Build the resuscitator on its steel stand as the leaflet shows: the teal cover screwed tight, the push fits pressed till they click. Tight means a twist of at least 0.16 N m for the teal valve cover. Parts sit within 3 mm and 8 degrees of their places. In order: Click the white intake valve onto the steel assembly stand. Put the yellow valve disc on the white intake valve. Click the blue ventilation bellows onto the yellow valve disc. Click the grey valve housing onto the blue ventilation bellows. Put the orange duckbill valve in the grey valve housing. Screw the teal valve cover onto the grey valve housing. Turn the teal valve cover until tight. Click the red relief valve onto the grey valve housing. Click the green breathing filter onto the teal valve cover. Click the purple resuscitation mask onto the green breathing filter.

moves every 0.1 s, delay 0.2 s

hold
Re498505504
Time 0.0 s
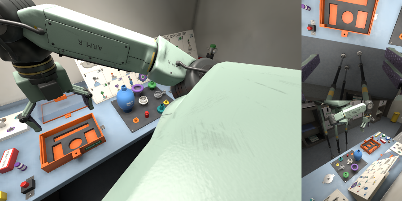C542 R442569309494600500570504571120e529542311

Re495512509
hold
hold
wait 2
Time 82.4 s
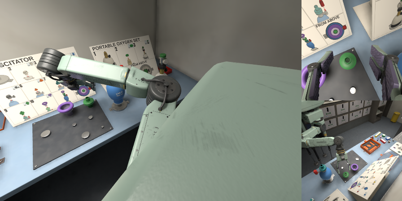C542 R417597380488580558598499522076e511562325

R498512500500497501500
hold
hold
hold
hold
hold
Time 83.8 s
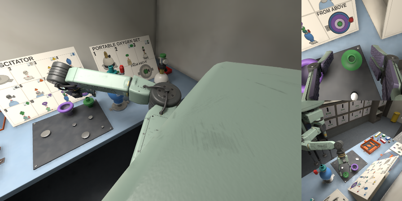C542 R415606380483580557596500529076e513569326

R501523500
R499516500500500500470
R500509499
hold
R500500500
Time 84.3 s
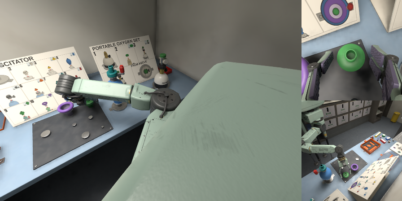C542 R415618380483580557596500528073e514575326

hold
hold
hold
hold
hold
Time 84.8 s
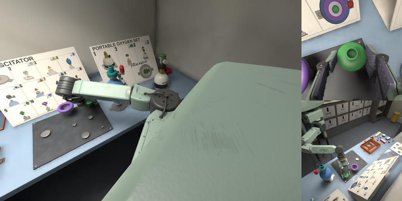C542 R415619380483580557596500528055e514575326

R500491500
R500480500
R500467500
R501459500
R506450501
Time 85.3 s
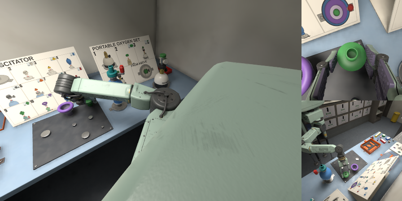C542 R415615380483580557596500528054e514573326

R512446501
R519447501
R523448501
R526450502
R527449502
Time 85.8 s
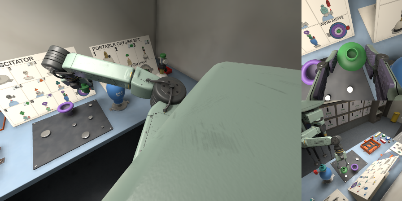C542 R421587380483580557596500529054e517559323

R529450502
R530454502
R536458502
R542466502
R543477502
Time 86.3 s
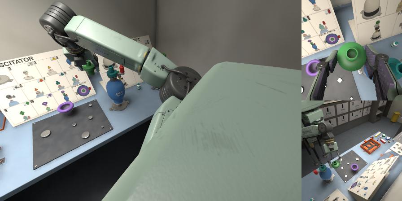C542 R436561381483580557596500529054e525549316

R538489502
R529497502
R521500502
R511501501
hold
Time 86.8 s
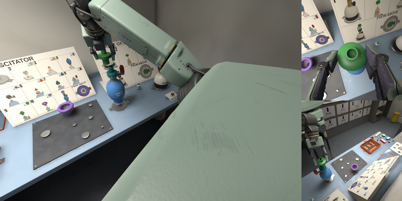C542 R453553382483580557596501529054e534549311

hold
hold
R500504500
R500509499
R500511500
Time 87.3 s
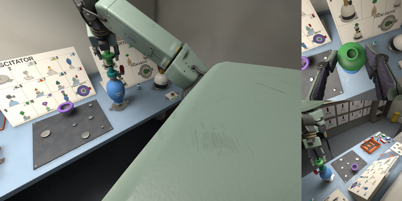C542 R456553382483580557596500529054e536549310

R500511500
R500511500
R500512500
R500508500
hold
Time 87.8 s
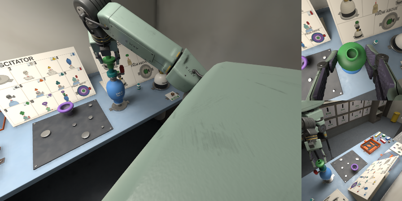C542 R456559382483580557596500528054e538553310

hold
R500500500
R500501500
R500505501
R500509501
R500512502
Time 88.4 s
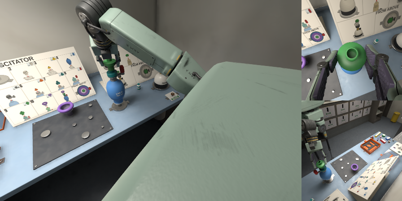C542 R456561382483580557596500529054e538553310

R499515503
R499516503
R500514503
R500510502
R500506501
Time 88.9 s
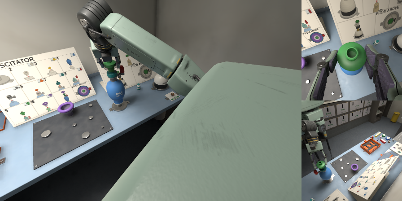C542 R456563383482579559596500529054e539555311

R500502501
R501498500
hold
hold
R500499500500500499518
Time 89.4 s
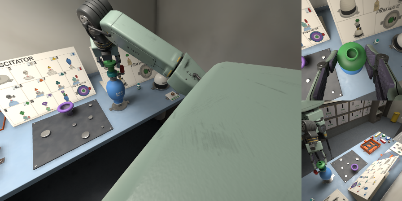C542 R456562382482580557596501529054e539554310

R500499499
R501494495
R502488490500500500535e501497498
R501481482
R497479475
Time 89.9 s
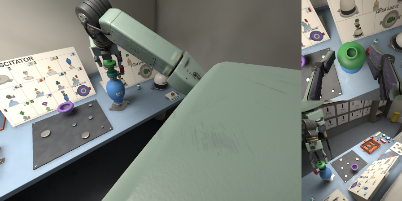C542 R456560381483580557596500529073e539553310

R487482466500499500500
R477490460500498500500
R467505466500497500500
R460518476499496500500
R457529488499496500500
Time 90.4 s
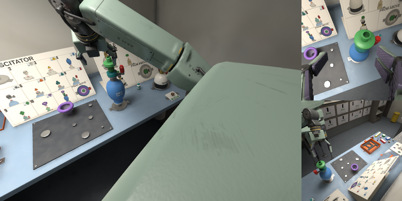C542 R450552365482580557595500530096e538548308

R458533496500496500500
R459536501500496500500
R461536503500497500500
R461537504500497501500
R461537504500496501500
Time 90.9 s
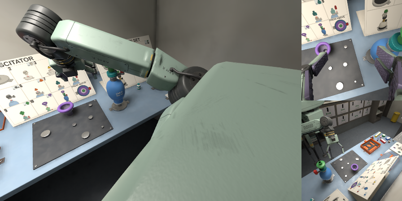C542 R429568361479580556593499537096e528549315

R460538504500496501500
R460538505500497500500
R461537505500497500500
R462536504
R467532504500498501500
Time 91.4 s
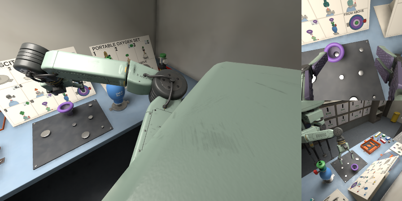C542 R406589363475580554591499542096e511557324

R471527503500498501500
R479520503
R485514502
R493507501
hold
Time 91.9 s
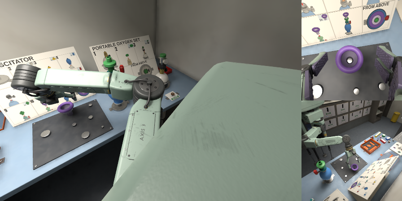C542 R393602364474580553590500544096e499563328

hold
R500507501500499500500
R500515501
R500521500
R500522499
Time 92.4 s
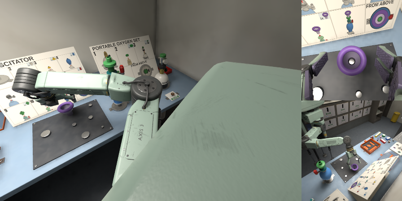C542 R392606364473580553589500545096e499565328

R500518500
R500513500500500500470
R500507500
hold
R500501500
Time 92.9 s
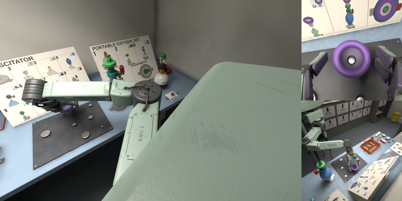C542 R392614364473580553589500545093e499568328

hold
hold
hold
R500500500500500500491
R500495500
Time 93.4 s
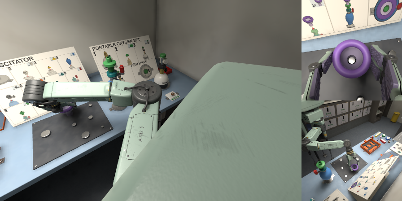C542 R392614364473580553589500545074e499569328

R500486500
R500473500
R500461500
R501453500
R503447501
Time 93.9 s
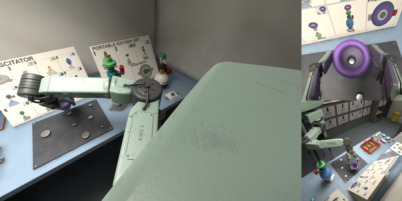C542 R392606364473580553589500545074e499566328

R511446504
R522448507
R532454509
R538459511
R540461512
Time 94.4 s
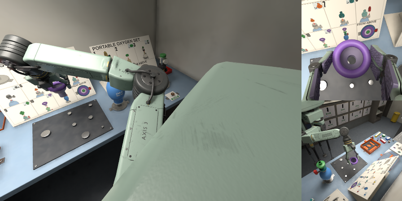C542 R401577367473580553589500545074e504552324

R541460512e525491490
R541460512
R541460512
R541461512
R540462511
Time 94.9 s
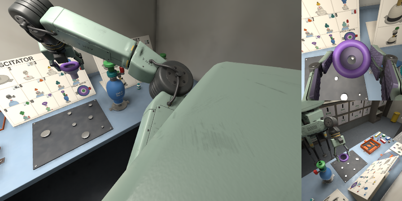C542 R420559372473580553589500545074e515548320

R543464512
R546469513
R545477513
R543486513501501500500
R535495510
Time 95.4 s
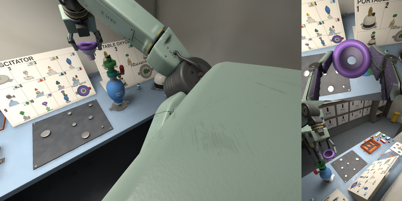C542 R442540379473580553589500545074e525543314

R525500508
R515501505
hold
R501501500
hold
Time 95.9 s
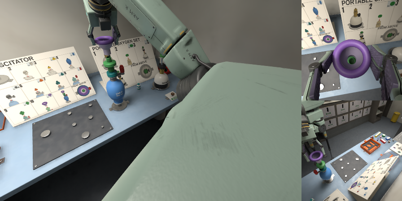C542 R456538383473580554589500545074e533544310

hold
hold
R500504500
R500509500
R500511500
R500510500
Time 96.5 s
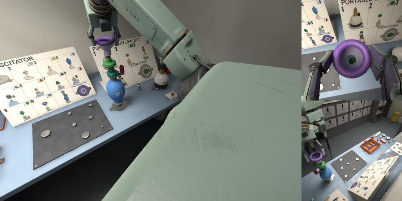C542 R456539383473580554590500545074e533544310

R500511499
R500513500
R500509500
hold
hold
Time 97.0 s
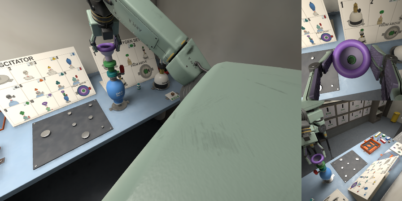C542 R456545383473580554590500545074e535548310

hold
R499504501
R499508501
R499510502
R500513503
R500514503
